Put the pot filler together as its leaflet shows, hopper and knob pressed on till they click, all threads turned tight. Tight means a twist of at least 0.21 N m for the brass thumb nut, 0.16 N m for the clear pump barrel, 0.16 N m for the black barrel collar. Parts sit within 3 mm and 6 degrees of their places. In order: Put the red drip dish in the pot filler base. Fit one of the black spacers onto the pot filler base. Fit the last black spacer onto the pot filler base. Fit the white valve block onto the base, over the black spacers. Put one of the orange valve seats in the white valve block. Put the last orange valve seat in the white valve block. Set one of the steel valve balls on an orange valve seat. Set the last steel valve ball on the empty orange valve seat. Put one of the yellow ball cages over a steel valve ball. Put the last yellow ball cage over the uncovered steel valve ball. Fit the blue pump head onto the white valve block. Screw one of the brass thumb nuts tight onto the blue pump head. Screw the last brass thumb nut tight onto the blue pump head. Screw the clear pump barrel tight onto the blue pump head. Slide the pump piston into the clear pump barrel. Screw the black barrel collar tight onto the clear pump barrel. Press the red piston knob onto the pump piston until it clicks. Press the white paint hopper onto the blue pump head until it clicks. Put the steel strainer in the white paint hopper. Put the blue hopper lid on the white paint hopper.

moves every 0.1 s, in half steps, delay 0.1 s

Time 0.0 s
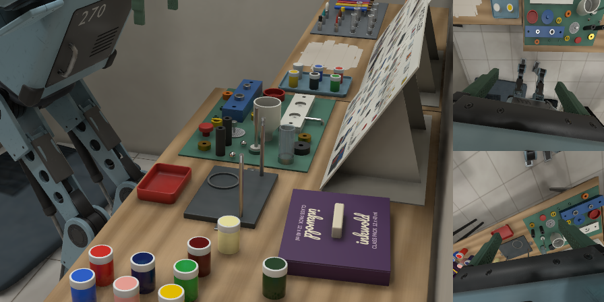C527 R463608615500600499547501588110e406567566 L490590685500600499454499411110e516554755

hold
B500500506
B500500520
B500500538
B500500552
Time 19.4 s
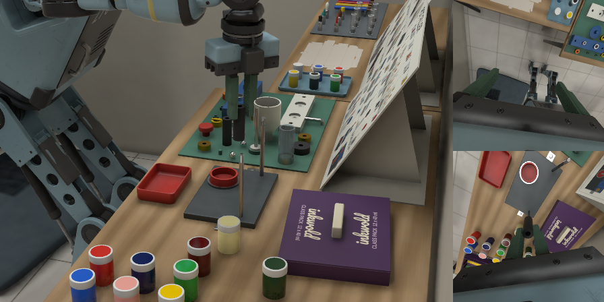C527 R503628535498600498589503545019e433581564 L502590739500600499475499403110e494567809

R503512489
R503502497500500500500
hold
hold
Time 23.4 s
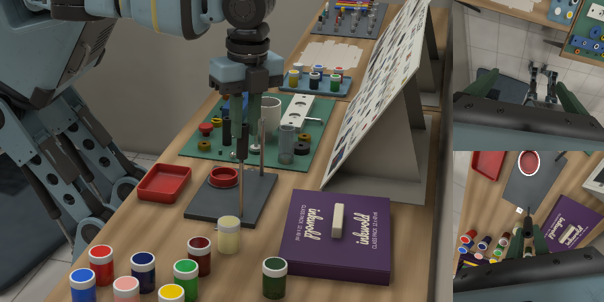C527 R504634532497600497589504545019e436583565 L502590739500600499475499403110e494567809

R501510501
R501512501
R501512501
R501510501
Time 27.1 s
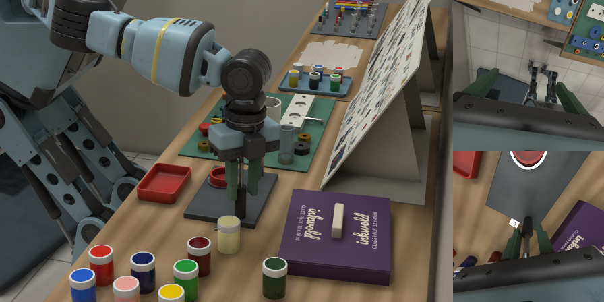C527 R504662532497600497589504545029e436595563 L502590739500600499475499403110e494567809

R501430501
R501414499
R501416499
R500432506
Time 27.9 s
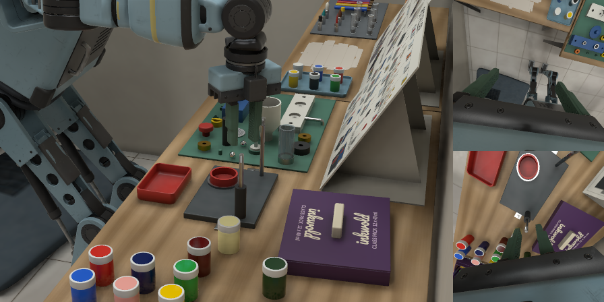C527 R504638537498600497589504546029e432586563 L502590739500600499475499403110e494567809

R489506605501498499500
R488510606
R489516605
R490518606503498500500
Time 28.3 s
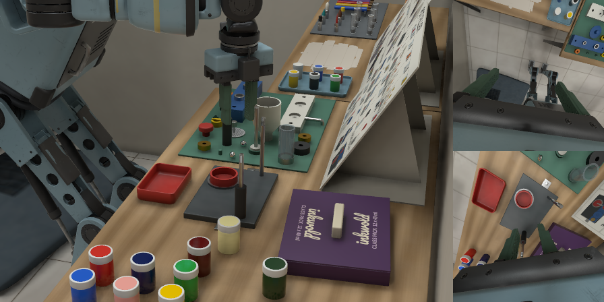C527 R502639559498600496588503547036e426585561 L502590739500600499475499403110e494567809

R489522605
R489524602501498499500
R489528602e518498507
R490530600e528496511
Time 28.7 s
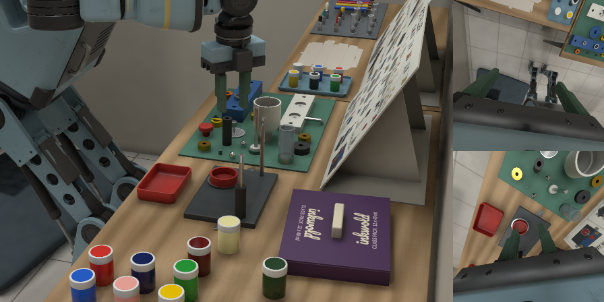C527 R500643581499600497588502548036e427586561 L502590739500600499475499403110e494567809

R490534595503498500500e534498514
R492538585e531508511
R493538561e527510510
R496534535
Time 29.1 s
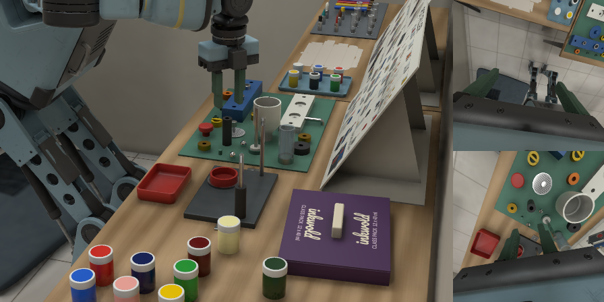C527 R498650601500600497587502549036e433586563 L502590739500600499475499403110e494567809

R499518516
hold
R500500500
hold
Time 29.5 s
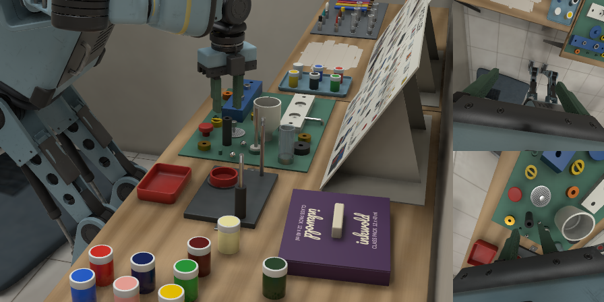C527 R498655606500600497587502549036e436587564 L502590739500600499475499403110e494566809

R500504500
R500520500
R499536499
R500542497
R500538500
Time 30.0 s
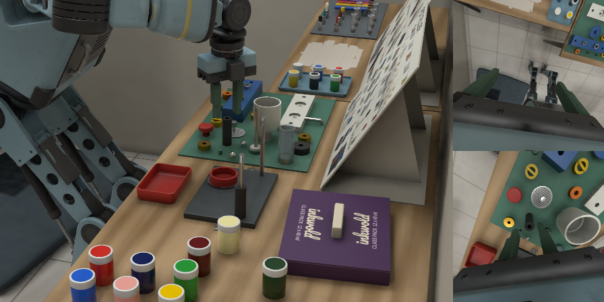C527 R498659606500600497587502549036e436589564 L502590739500600499475499403110e494566809

R500524500
hold
hold
hold
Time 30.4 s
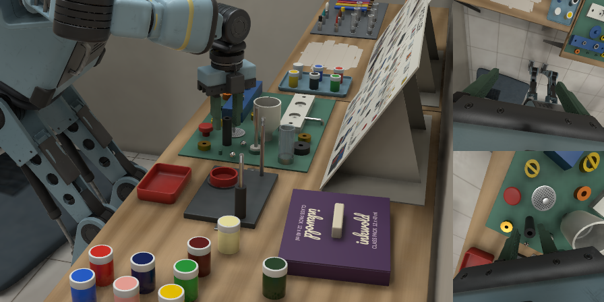C527 R498664606500600497587502549036e437591564 L502590739500600499475499403110e494566809

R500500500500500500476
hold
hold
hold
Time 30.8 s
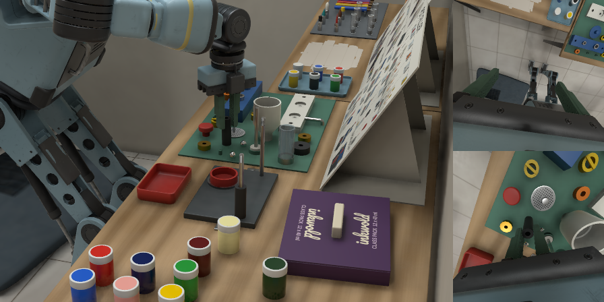C527 R498664606500600497587501549019e437591564 L502590739500600499475499403110e494566809

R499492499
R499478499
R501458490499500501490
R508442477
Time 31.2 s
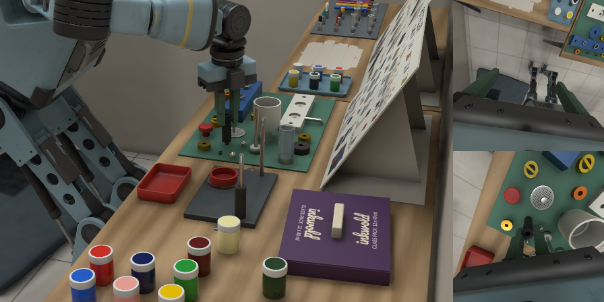C527 R498661606500600497587502549019e437591564 L502590739500600499475499403110e494566809

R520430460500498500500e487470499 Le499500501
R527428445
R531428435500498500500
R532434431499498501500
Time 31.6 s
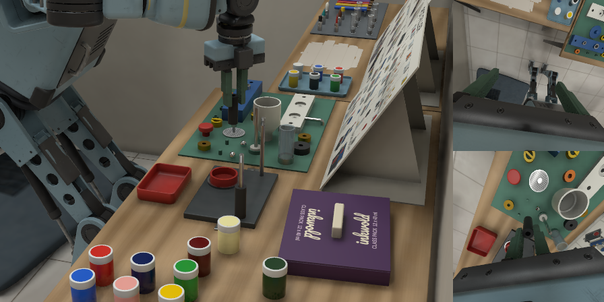C527 R502646596499600498587502550020e434585564 L502590739500600499475499403110e494566809

R535438428499498501500
R537442426500498500500
R535448425500498500500
R534460426499498501500
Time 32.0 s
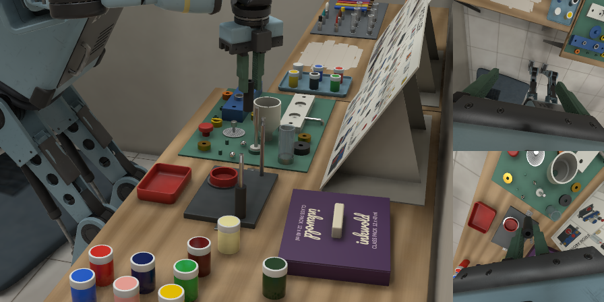C527 R509633580499600498586502551019e435582564 L502590739500600499475499403110e494566809

R530478439e518488513
R520500460499498499500
R511510480499498499500
R503510492
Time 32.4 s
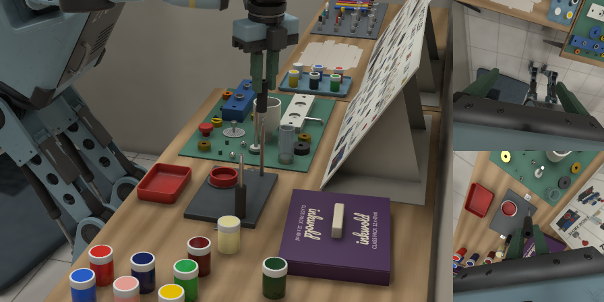C527 R514630569498600498585502552019e438580567 L502590739500600499475499403110e494566810

hold
R500500500
hold
R501502501
R503504503
R503508503
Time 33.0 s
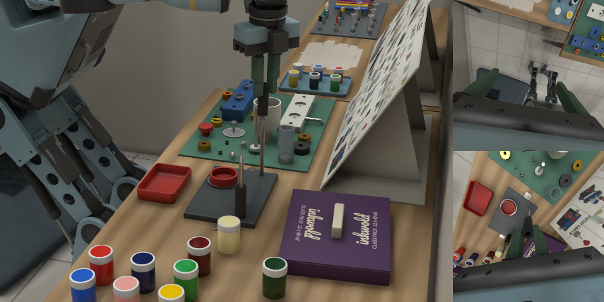C527 R514630569498600498585503552019e439581567 L502590739500600499475499403110e494566810

R501510501500500497500
R500512500
R500510500
R500500500
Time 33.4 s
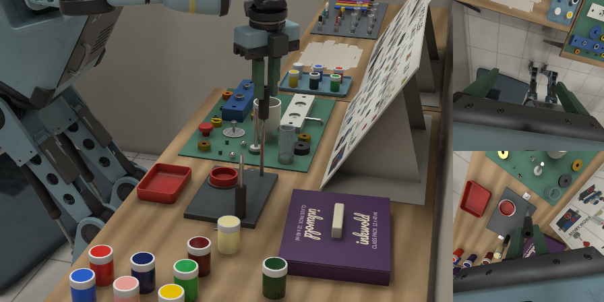C527 R515632569500600498585502552019e438581566 L502590739500600499475499403110e494566810

hold
hold
hold
hold
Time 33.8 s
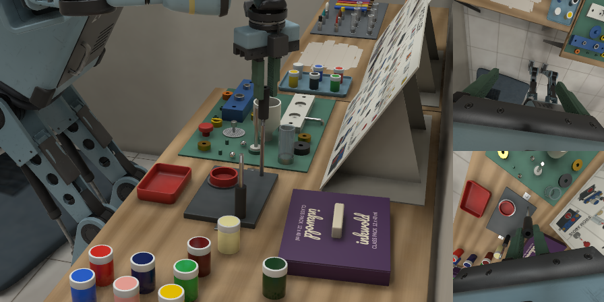C527 R515632569500600498585502552019e438581566 L502590739500600499475499403110e494566810

hold
R501502499
R501504499
hold
R503502500
hold
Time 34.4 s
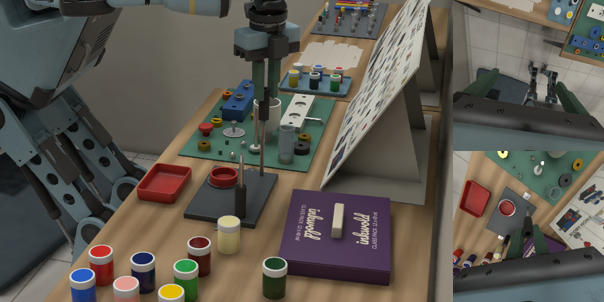C527 R515633569499600498585502552019e439582566 L502590739500600499475499403110e494566810

R503500503
R501500504
hold
R500500503
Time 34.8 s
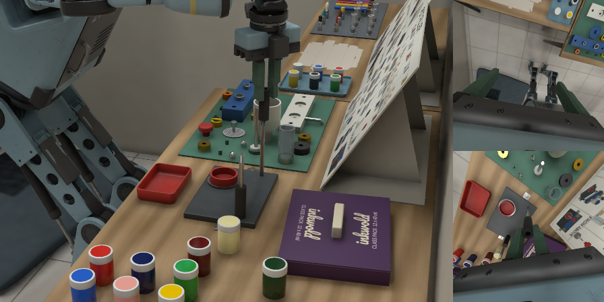C527 R515633569499600497585502552019e439582567 L502590739500600499475499403110e494566810

R499500501
hold
R499500499
hold
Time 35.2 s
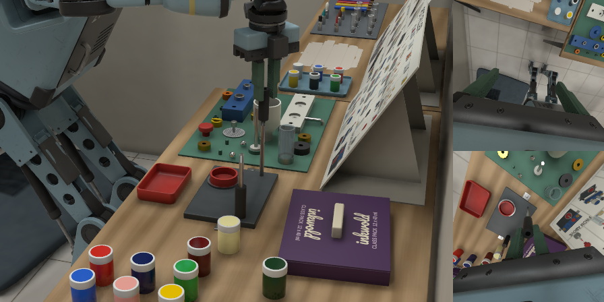C527 R515633569499600497585502552019e438582566 L502590739500600499475499403110e494566810

R501500499
hold
R501500501
hold
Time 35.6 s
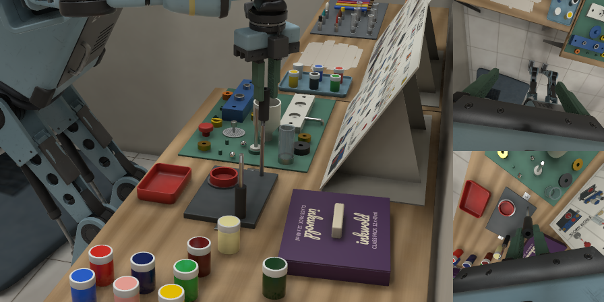C527 R515633569499600498585502552019e438582566 L502590739500600499475499403110e494566810

hold
R501502501
R500504500
R500508500
R500510500
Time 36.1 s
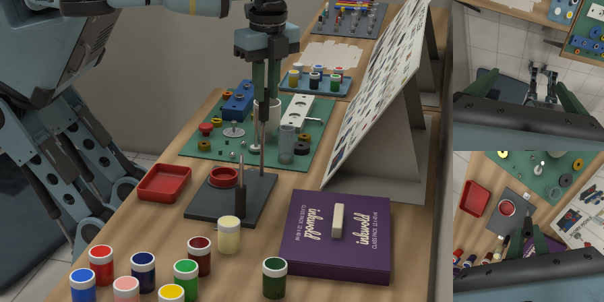C527 R515633569499600497585502552019e439582566 L502590739500600499475499403110e494566810

R501510501
R501510501
R501510501
R500510500
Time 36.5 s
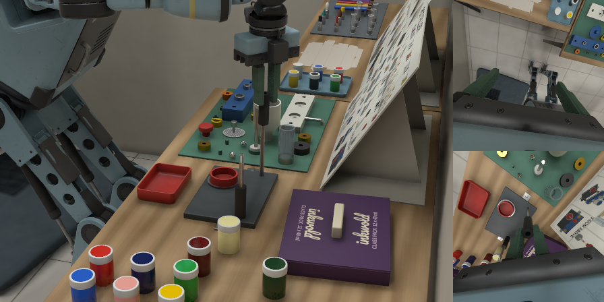C527 R515635569499600497585502552019e439583566 L502590739500600499475499403110e494566810

R500510500
R500500500
hold
hold
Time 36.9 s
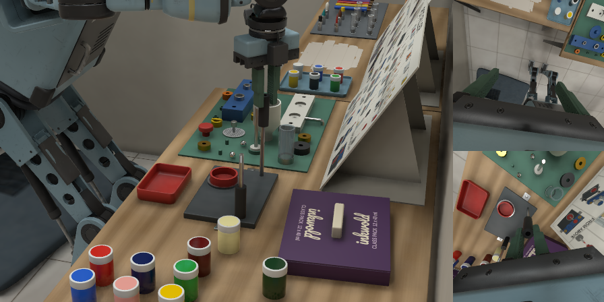C527 R515636569499600497585502552019e439583566 L502590739500600499475499403110e494566810

hold
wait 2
R499502501
R499504501
R499504499
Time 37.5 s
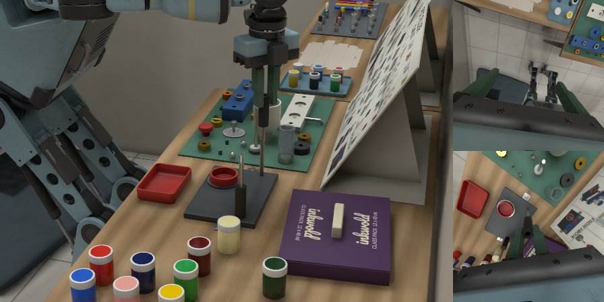C527 R515636569500600497585502552019e438583566 L502590739500600499475499403110e494566810

R500506497
R503506497
R504506499
hold
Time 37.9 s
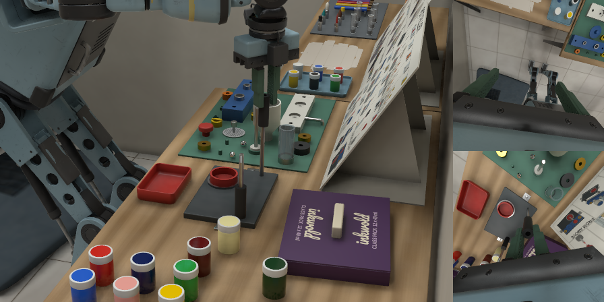C527 R515636569499600498585502552019e439583566 L502590739500600499475499403110e494566810

R504506501
R503506503
R501506504
R499506504
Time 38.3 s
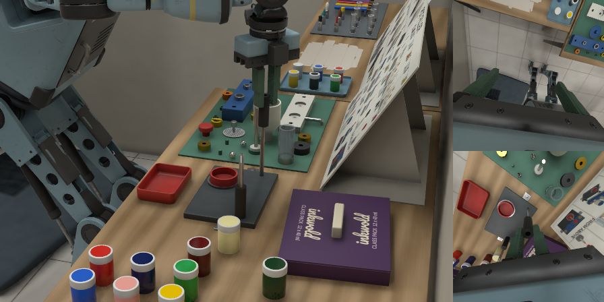C527 R515636569499600497585502552019e439583566 L501590739500600499475499403110e494566810

R497506503
hold
R497506500
R499506499
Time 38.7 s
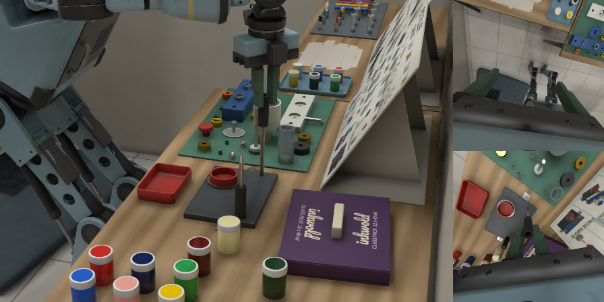C527 R515636569500600497585502552019e438583566 L502590739500600499475499403110e494566810

R501506499
hold
R501506501
hold
hold
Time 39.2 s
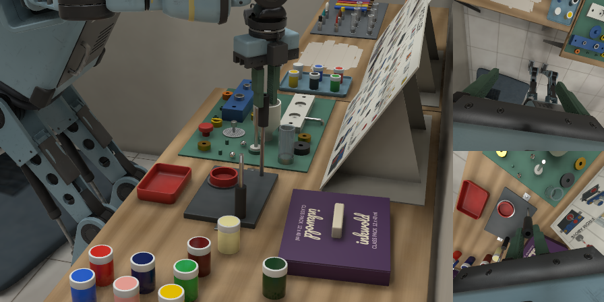C527 R515636569500600497585502552019e438583566 L502590739500600499475499403110e494566810

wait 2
R501504499
hold
R503506500
hold
R501506501
hold
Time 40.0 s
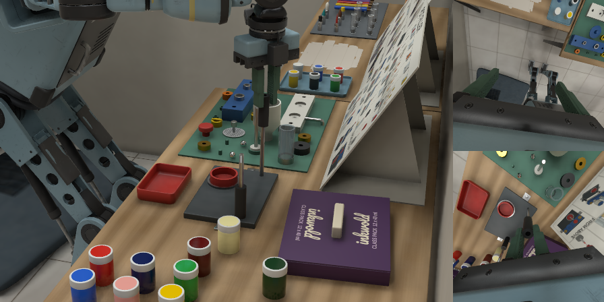C527 R515636569499600497585502552019e439583566 L502590739500600499475499403110e494566810

hold
hold
R500506500
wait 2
R500506497
hold
R503506497
R506506500
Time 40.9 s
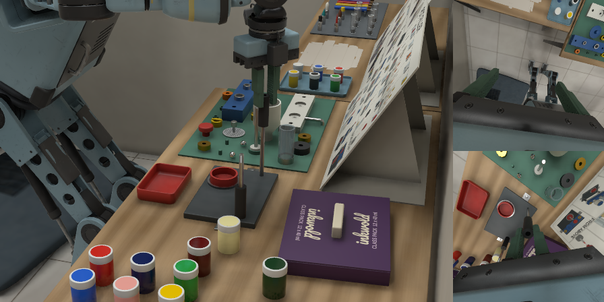C527 R515636569500600498585501552019e438583566 L502590739500600499475499403110e494566810

R507506501
R504506504
R503506506
R500504506
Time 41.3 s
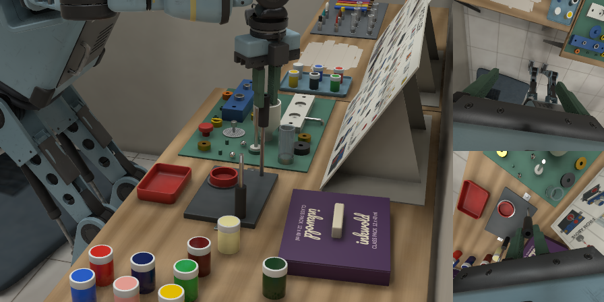C527 R515636569499600497585503552019e439583566 L501590739500600499475499403110e494566809

R497502506
R497500503
R497500500
R497500497
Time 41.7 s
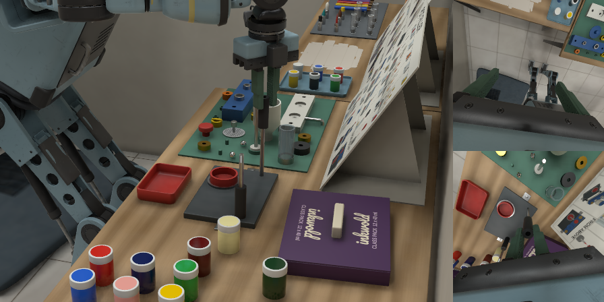C527 R515637569500600497585502552019e438584566 L502590739500600499475499403110e494566810

R499500496
R503500497
R507500499
R504500501
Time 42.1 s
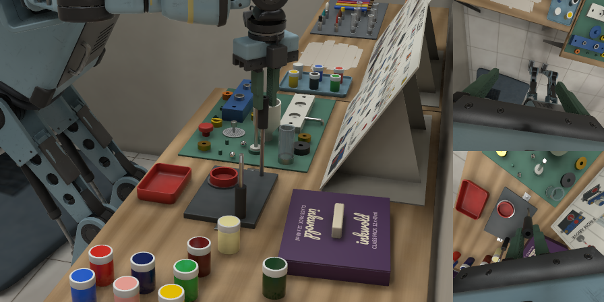C527 R515637569500600498585501552019e438584566 L502590739500600499475499403110e494566810

R503500503
hold
R500500503
R500500503500500500500
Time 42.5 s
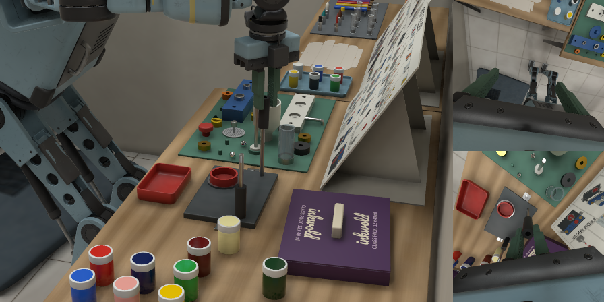C527 R515637569499600498585502552019e439584566 L502590739500600499475499403110e494566810

hold
hold
R500518500
R500536500
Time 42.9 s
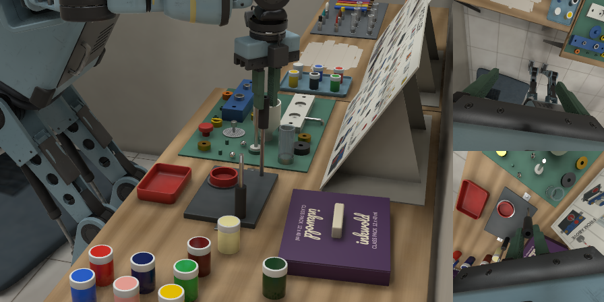C527 R515637569499600497585502552019e439584566 L502590739500600499475499403110e494566810

R499550501
R500552500
R499554501
R499554501
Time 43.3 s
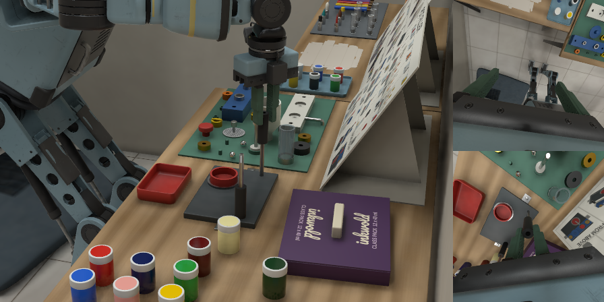C527 R515646569499600497585502552019e439588566 L502590739500600499475499403110e494566810

R500556503e503518500
R500556503e504516501
R500546503e504514501
R499538501
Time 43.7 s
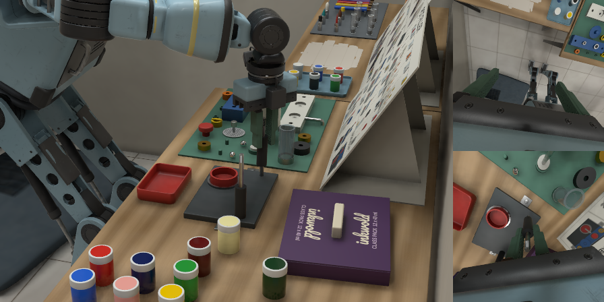C527 R515658569499600497585502552019e439592565 L502590739500600499475499403110e494566810

R500522503
hold
hold
hold
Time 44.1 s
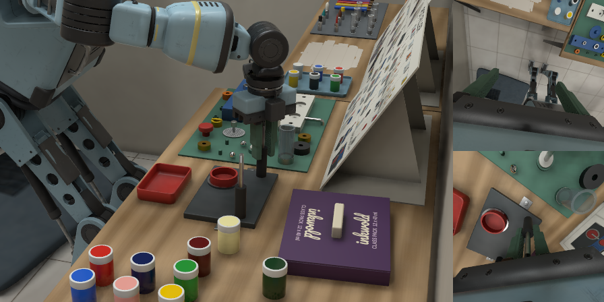C527 R515663569499600497585502552019e440593566 L502590739500600499475499403110e494566810

R500500500
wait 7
R500500500500500500510
hold
hold
hold
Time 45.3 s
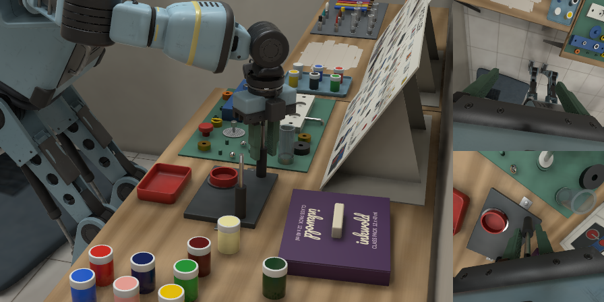C527 R515663569499600497585502552029e440593566 L502590739500600499475499403110e494566810

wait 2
R500478500
R500454500
R501426501
R499410501
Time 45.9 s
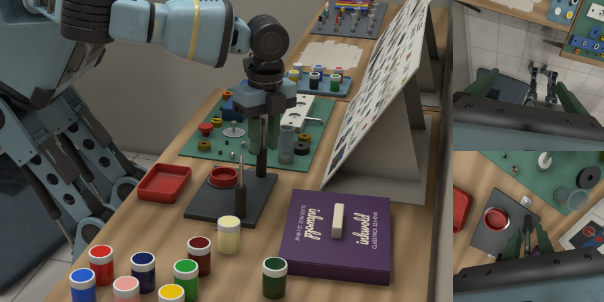C527 R515658569499600497585502552029e439592565 L502590739500600499475499403110e494566809

R500416503
R504436510500502500500
R511462537500512500500
R520480568500522500500e524480518
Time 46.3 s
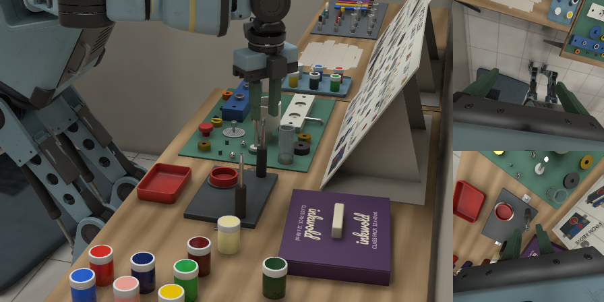C527 R515641570499600497585502552029e439586566 L502590739500600499475499403110e494566810

R526498590500528500500
R529508602500532500526
R530518606500534500500
R530522606500534500500
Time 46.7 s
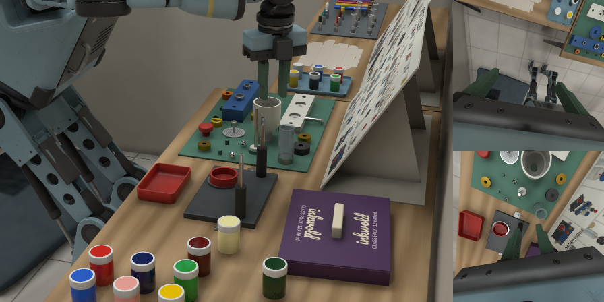C527 R520639587499600497594502534031e446583571 L502590739500600499475499403110e494566810

R529526605500534500500e555500547
R530530606501534499500e555500549
R530532603501532499500
R527536600501532499500
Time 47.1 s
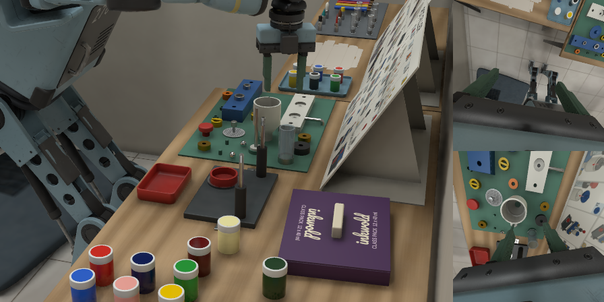C527 R527645610499600497600502509055e458583580 L502590739500600499475499403110e494566809

R529542599500532500500
R527548597500532500500
R526556590501528499500
R523562576501524499500
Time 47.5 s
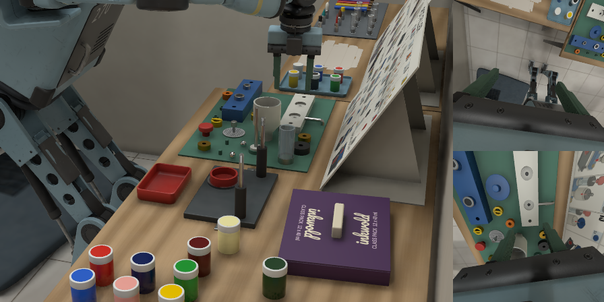C527 R534654631498600497599501486055e470587594 L502590739500600499475499403110e494566809

R514556551500518500500
R507544527
R503524508
R500510503501500499500
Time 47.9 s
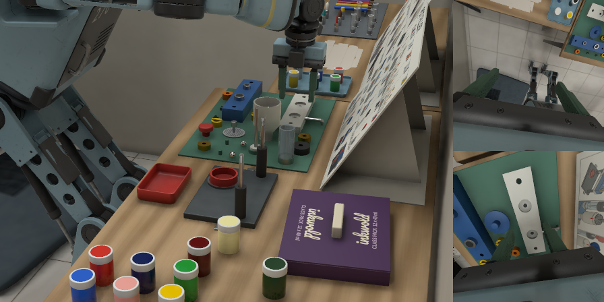C527 R537665643498600497596501473055e476594603 L502590739500600499475499403110e494566809

hold
hold
R499516499
R499532499e504512504
